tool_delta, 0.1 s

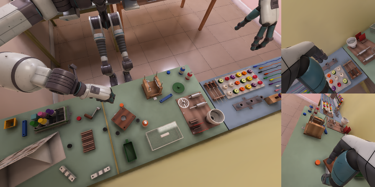R -186 638 260, -1 100 1, 100 1 -5, 18, tips 21 31 153, 23 85 155, 9 54 92. L 525 442 519, 0 100 0, -27 0 96, 119, tips 22 14 152, 30 -130 154, 6 -130 154. Base. Camera 767, 0 91 42, 100 0 0

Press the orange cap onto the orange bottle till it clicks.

R509545529499499493499t500500500i500499500m500500499 L500500500500500500500 B500500500
